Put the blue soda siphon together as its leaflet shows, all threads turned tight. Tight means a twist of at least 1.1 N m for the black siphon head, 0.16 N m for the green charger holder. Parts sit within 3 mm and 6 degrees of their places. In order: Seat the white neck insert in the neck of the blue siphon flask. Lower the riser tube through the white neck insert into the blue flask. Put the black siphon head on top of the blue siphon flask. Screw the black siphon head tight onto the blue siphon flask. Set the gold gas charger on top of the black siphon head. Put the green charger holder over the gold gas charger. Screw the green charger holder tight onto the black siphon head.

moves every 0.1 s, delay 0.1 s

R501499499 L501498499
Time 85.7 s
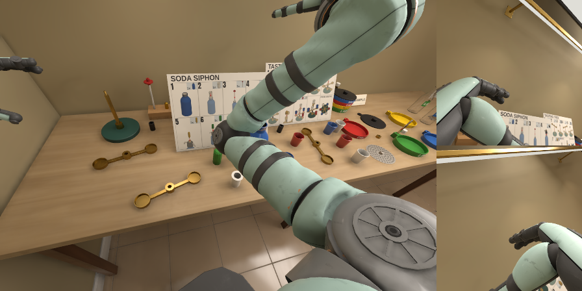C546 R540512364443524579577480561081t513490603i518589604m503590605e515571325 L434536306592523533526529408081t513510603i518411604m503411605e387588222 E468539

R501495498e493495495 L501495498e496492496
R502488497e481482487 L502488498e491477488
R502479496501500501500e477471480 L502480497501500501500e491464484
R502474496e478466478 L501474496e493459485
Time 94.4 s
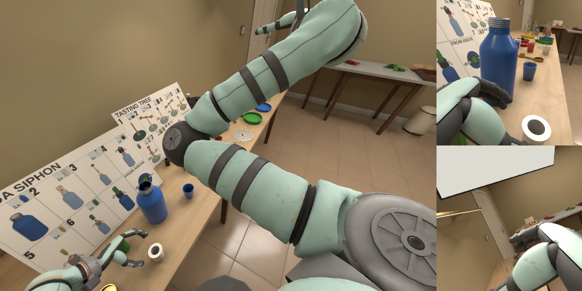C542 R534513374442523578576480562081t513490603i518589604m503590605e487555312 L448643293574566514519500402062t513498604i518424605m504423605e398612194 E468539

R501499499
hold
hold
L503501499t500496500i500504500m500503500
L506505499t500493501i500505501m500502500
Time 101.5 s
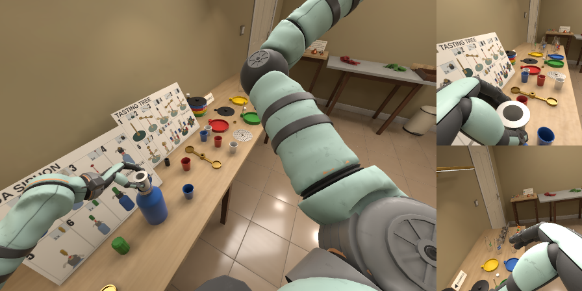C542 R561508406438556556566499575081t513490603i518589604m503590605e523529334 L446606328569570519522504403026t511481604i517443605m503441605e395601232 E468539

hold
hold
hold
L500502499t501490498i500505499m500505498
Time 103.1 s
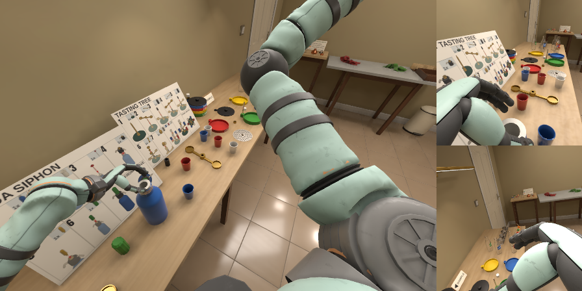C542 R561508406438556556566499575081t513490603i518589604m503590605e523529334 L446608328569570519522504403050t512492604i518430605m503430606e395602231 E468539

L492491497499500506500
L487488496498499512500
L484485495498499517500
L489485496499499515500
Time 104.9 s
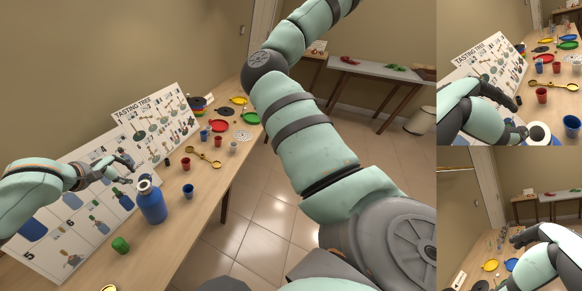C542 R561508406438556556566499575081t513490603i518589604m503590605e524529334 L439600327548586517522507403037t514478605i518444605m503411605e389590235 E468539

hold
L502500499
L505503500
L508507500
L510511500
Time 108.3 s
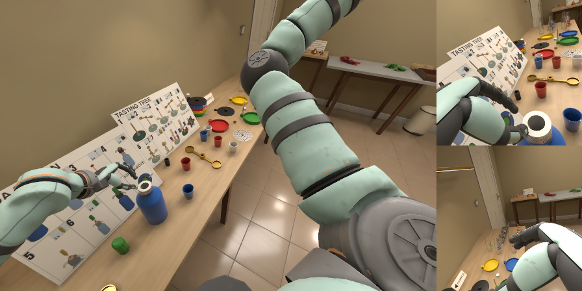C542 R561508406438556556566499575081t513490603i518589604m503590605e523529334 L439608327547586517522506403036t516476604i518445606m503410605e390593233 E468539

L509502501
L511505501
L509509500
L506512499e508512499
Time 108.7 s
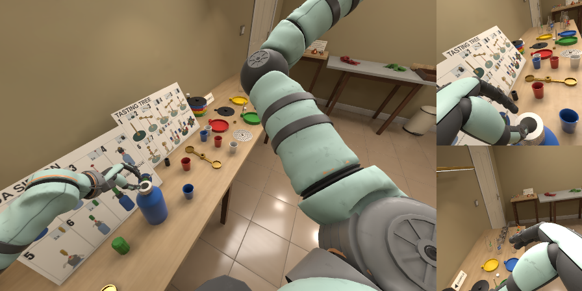C542 R561508406438556556566499575081t513490603i518589604m503590605e524529334 L442609327547586517522506403036t516476604i518445606m503410605e392595235 E468539

L503513497
L501513497
L501514499
L501514500
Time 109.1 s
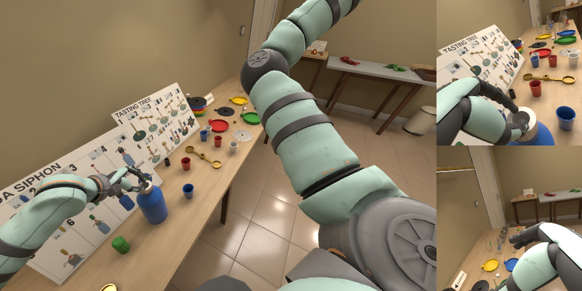C542 R561508406438555556566499575081t513490603i518589604m503590605e523529334 L444612327548586517522507403032t519472603i518444605m503410605e393598235 E468539

Lt495505502
L502514501
hold
Lt496504501
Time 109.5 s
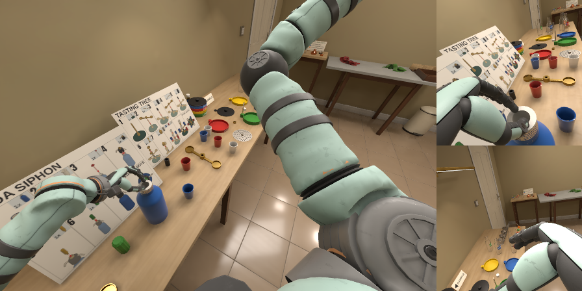C542 R561508406438555556566499575081t513490603i518589604m503590605e523530335 L443613328548586518523508403031t521471602i519444605m503410605e393598235 E468539

L502513500
L502511500
L502508500
L501501499499500500500
L501494498
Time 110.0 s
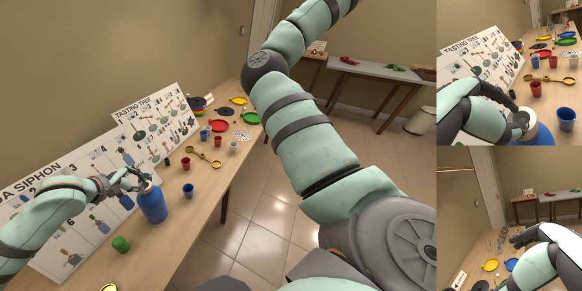C542 R561508406438556556566499575081t513490603i518589604m503590605e523530335 L443612327548586518523508403032t521472602i519445605m503410605e393598234 E468539

L501489498
L499488498501500500500
L495491497500500500500
L492493497
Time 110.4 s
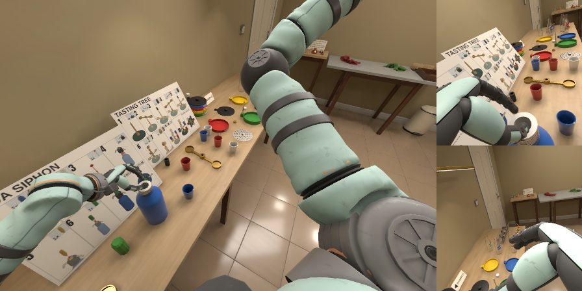C542 R561508406438556556566499575081t513490603i518589604m503590605e524529333 L444609326548586518523508403035t517475603i518445606m503410605e393597234 E468539

L490495499499501501500
L490496500
L493497499499500500500
hold
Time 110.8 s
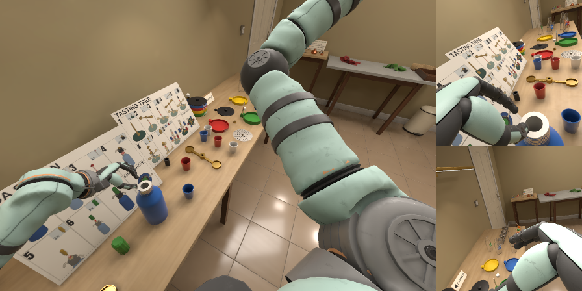C542 R561508406438556556566499575081t513490603i518589604m503590605e524529334 L439607327548586517522507403035t517475603i518445606m503410605e390594234 E468539

hold
hold
L503500499
L506501500
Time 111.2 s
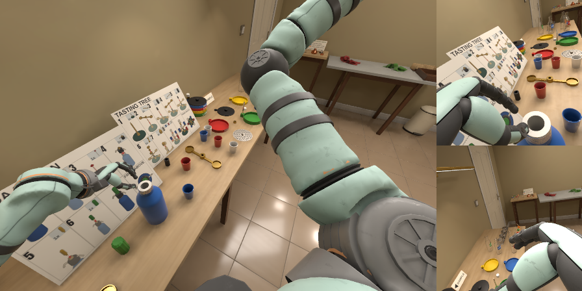C542 R561508406438555556566499575081t513490603i518589604m503590605e524529334 L439607326548586517522506403035t517475603i518445606m503410605e390594233 E468539

L509503501
L511505502
L510509501
L507512499
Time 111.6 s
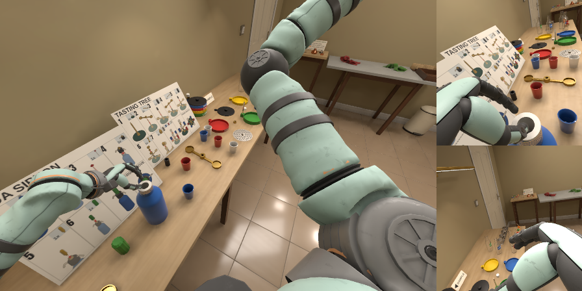C542 R561508406438556556566499575081t513490603i518589604m503590605e524529334 L443610328548586516522506403035t517475603i518445606m503410605e392595235 E468539

L504513497
L501512497500500501500t498501501
L501513498
L501514499
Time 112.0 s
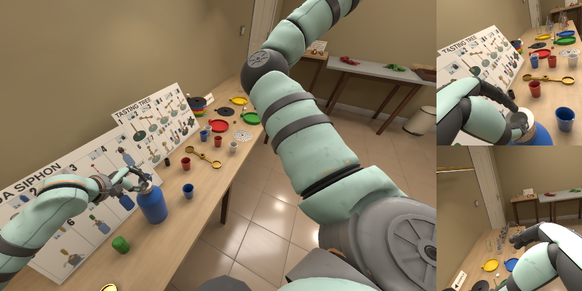C542 R561508406438555556566499575081t513490603i518589604m503590605e523529335 L444613328548586518522508403032t520471602i519443606m503410605e393598235 E468539

hold
L501514501i499502500
hold
hold
L502512501
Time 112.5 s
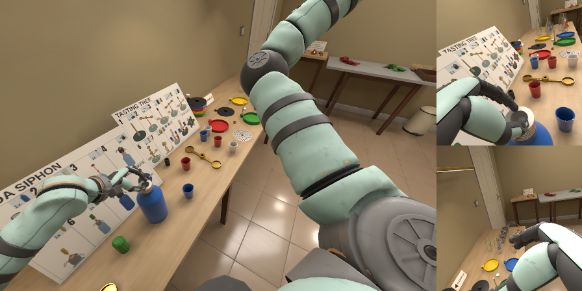C542 R561508406438555556566499575081t513490603i518589604m503590605e523530335 L444613328548586518522508403032t521471602i519442606m503410605e393598235 E468539

L502508500498500501500
L501501500499500501500
L501494499
L501490498500500500500
L501489497
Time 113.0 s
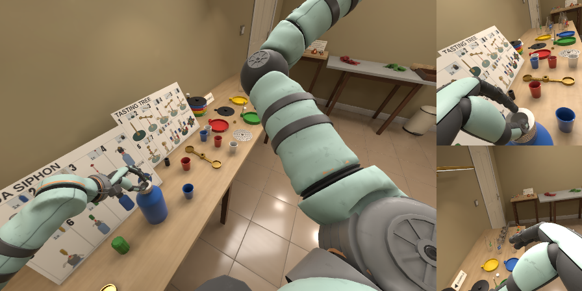C542 R561508406438556556566499575081t513490603i518589604m503590605e524529334 L444612327548586518522508403033t519473603i518444606m503410605e393597234 E468539

L498492497
L495495497
L490495499
L487495500499500501500
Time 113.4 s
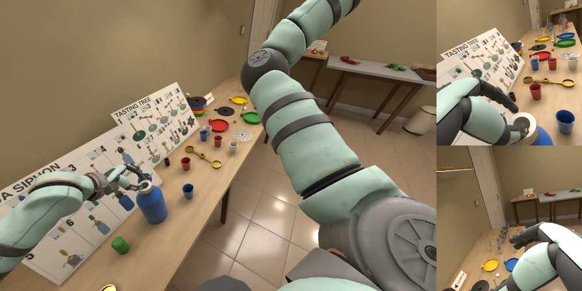C542 R561508406438555556566499575081t513490603i518589604m503590605e523529334 L444609327548586518522508403035t516475604i518444606m503410605e392596234 E468539

L490496499
L494498499499499500500
L497498499
L499498498500500500500
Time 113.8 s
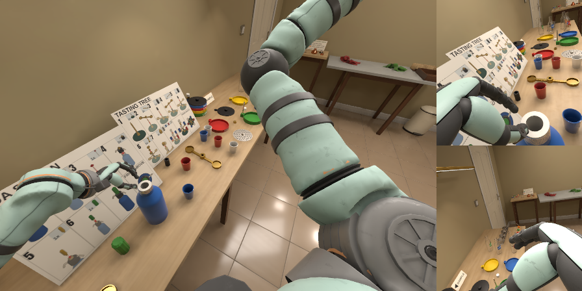C542 R561508406438556556566499575081t513490603i518589604m503590605e524529333 L440608327547586517522507403035t516475604i518444606m503410605e390594234 E468539

hold
hold
L503500500
L506501500
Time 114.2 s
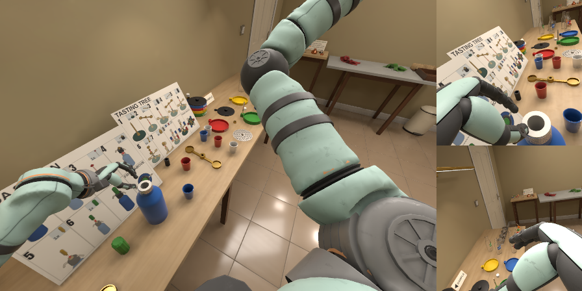C542 R561508406438556556566499575081t513490603i518589604m503590605e524529334 L439608327547586517523507403035t516475604i518444606m503410605e390594234 E468539

L509503501
L511505501
L508509500
L505512498
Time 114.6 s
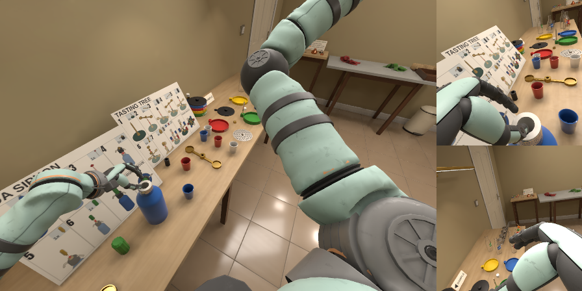C542 R561508406438556556566499575081t513490603i518589604m503590605e524529334 L443610328547586517523507403035t516475604i518444606m503410605e392595235 E468539

L502512497
L501514497t498502501
L501514499
L501515500i499502500
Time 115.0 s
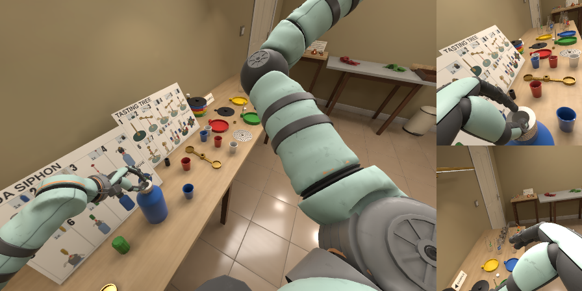C542 R561508406438555556566499575081t513490603i518589604m503590605e523529335 L444613328548586518523508403032t520471603i519442606m503410605e393598235 E468539

hold
Lt496504501i499502500
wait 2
L502512501
L502509500
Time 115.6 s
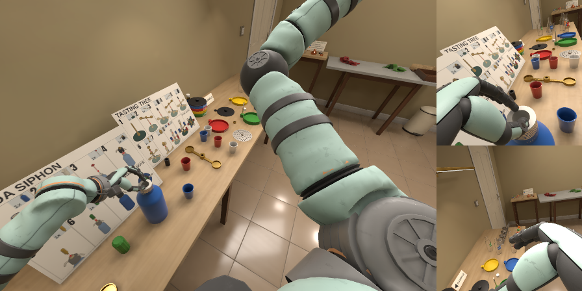C542 R561508406438555556566499575081t513490603i518589604m503590605e523530335 L443613328548586519523509403032t521471602i520443606m503410605e393598235 E468539

L502502500499500500500
L501494499
L501490498
L500489497
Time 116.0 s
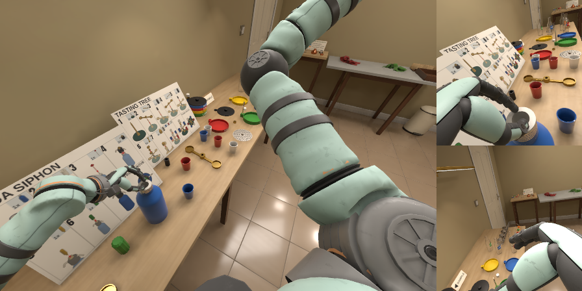C542 R561508406438556556566499575081t513490603i518589604m503590605e523529334 L444612327548586518523508403033t519473603i518444606m503410605e393597234 E468539

L498491497
L495494498
L492496499
L489496500499500500500
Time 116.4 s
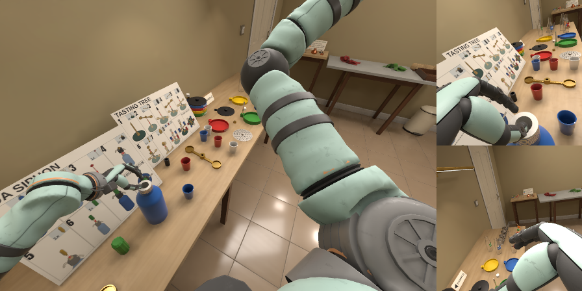C542 R561508406438555556566499575081t513490603i518589604m503590605e523529334 L443609327548586518523508403034t517474603i518444606m503410605e392596234 E468539

L491496500
L494497499499501501500
hold
L500498498500500500500
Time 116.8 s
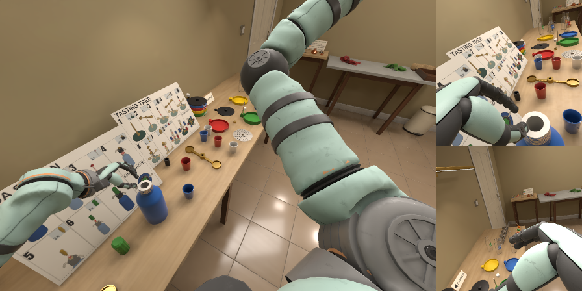C542 R561508406438556556566499575081t513490603i518589604m503590605e524529333 L439608327548586517522506403034t517474603i518444606m503410605e390593234 E468539

hold
L500499499
L500499499
L500495499
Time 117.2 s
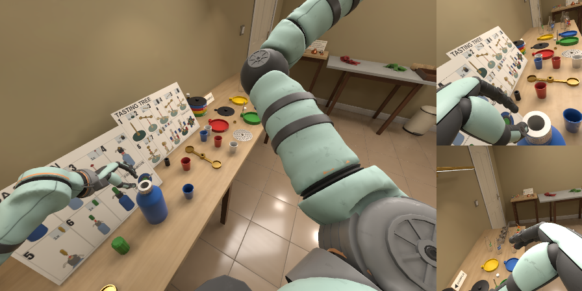C542 R561508406438556556566499575081t513490603i518589604m503590605e524529334 L439608327548586516522506403034t517474603i518444606m503410605e390593234 E468539

L500488499
L498476498500499500500
L493467497500497499500
L474468496501492496500
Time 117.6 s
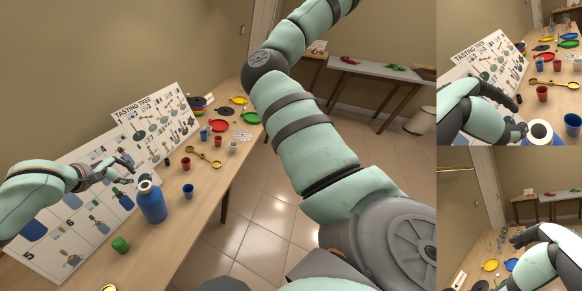C542 R561508406438556556566499575081t513490603i518589604m503590605e524529333 L438600327548586517523506403034t517474603i518444606m503410605e389590235 E468539

L455473494501488493500e486491482
L445481492502486492500
L441488490502486493500
L440490488502485493500
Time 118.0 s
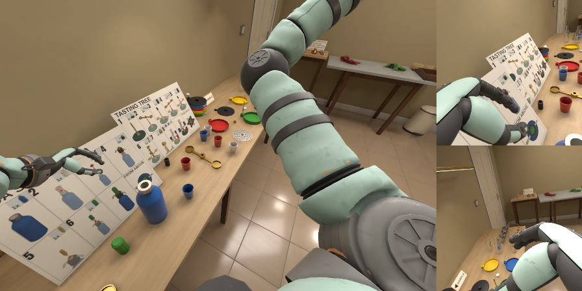C542 R561508406438556556566499575081t513490603i518589604m503590605e524529334 L418590325552581528541505409034t517474603i518444606m503410605e383585228 E468539

L441492487503485493500
L442494485503485493500
L443494483504485493500
L443495481504485494500e498502474
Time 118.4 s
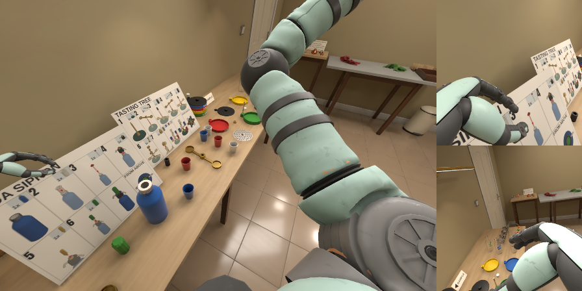C542 R561508406438556556566499575081t513490603i518589604m503590605e524529334 L392587320553573543561502421034t517474603i518444606m503410605e378583214 E468539

L443497479504485494500
L444499477504486494500
L446501476504488496500
L452502478503491497500
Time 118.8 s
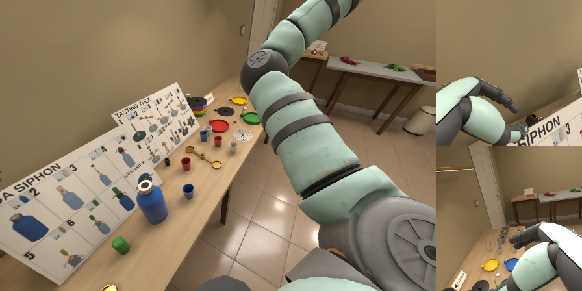C542 R561508406438556556566499575081t513490603i518589604m503590605e524529334 L366586311548565558577500436034t517474603i518444606m503410605e377584203 E468539

L460502482503493498500
L473501488502495499500
L486501493
L495499497500499500500
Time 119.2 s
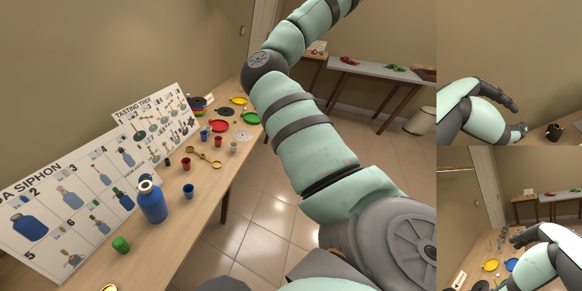C542 R561508406438556556566499575081t513490603i518589604m503590605e524529334 L351587305545562565582500443034t517474603i518444606m503410605e377583197 E468539

hold
hold
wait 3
L502498500
hold
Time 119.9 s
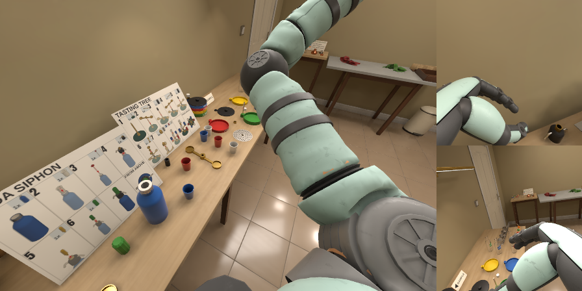C542 R561508406438556556566499575081t513490603i518589604m503590605e524529334 L349588304545562565583500444034t517474603i518444606m503410605e377583197 E468539

hold
hold
Lt500501500i500498500m500501500
Lt499509502i499490502m500513500
Lt497521503i497479501m501540488
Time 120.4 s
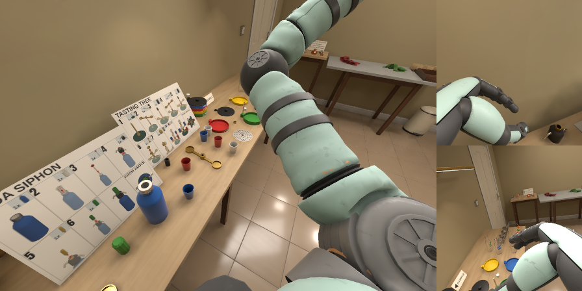C542 R561508406438556556566499575081t513490603i518589604m503590605e524529334 L350587304545562565583500444035t517475603i518443606m503411605e377583197 E468539

Lt497531500i496472498m501547471
Lt497528498i496477496m502537460
Lm501517468
Lt499509498i498494498m501505484
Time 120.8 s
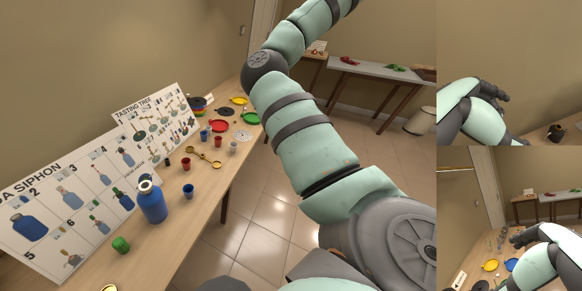C542 R561508406438556556566499575081t513490603i518589604m503590605e524529334 L350587304545562565583500444055t514505605i514414605m504461573e377583197 E468539

Lm500501494
Lm500500498
Lt500498501i500508502
L498500497500499500500t500492501i500514502
L494502494501498500500t500488501i500516501
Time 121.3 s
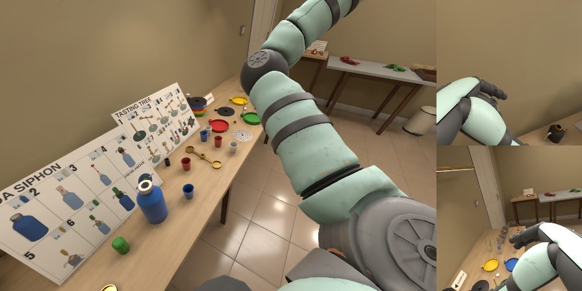C542 R561508406438556556566499575081t513490603i518589604m503590605e524529334 L350587304545562565583500444060t513510603i513412604m505463562e377583197 E468539

L486507490501494499500t500488501i500512500
L477512485501491499500i500511500
L467517479502488499500t500494499i500511500e505511492
L461521474503485499500t500497498i500505500
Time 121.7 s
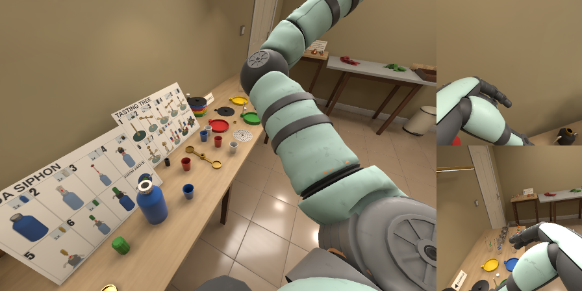C542 R561508406438556556566499575081t513490603i518589604m503590605e524529334 L343591301540560569587500451038t513497606i513430605m505463562e378584194 E468539

L461523469503485499500t500494499i500505500
L464523465502486500500t500490500
L472522466502487500500t500498500i500501500
L481519471502489500500t500495500i500507499m500500499
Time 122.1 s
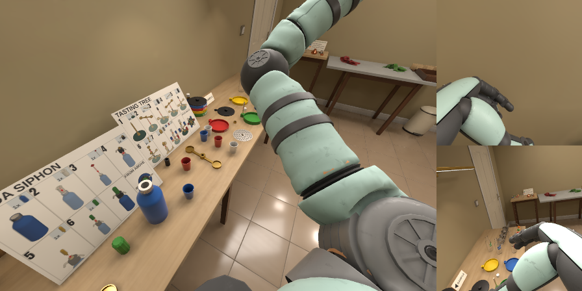C542 R561508406438556556566499575081t513490603i518589604m503590605e524529334 L325601288525557579595500470028t513490605i513437605m505463562e381589188 E468539

L491514483501493500500t500499500i500501500m500501500
L498509495500496500500t500496500m500500501
L500503500t500498500i499500500m500500501
L501499501500499500500t500490498i501509498m500500499
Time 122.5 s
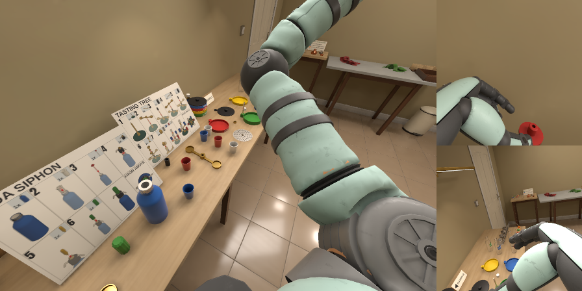C542 R561508406438556556566499575081t513490603i518589604m503590605e524529334 L319608280516555582598500481023t513487605i513440605m505464562e384593184 E468539

L501498500t500498500i500499500m501500500
Lt500499500m500499500
L501498500m500500501
L502501504
